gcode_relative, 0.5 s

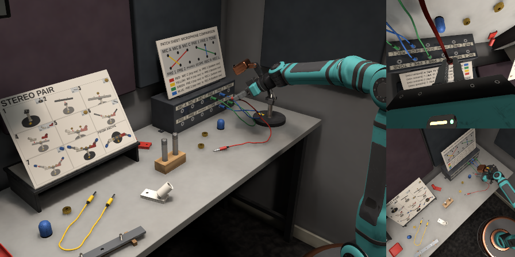R 383 -650 177, 70 -41 -58, 51 86 1, 13. Base. Camera 738 858 790, -9 -89 -45, -99 11 0

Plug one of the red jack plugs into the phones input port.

G91 G1 X65.7 Y-65.1 Z-43.0 A0.3 B1.0 C-12.4 S0.0
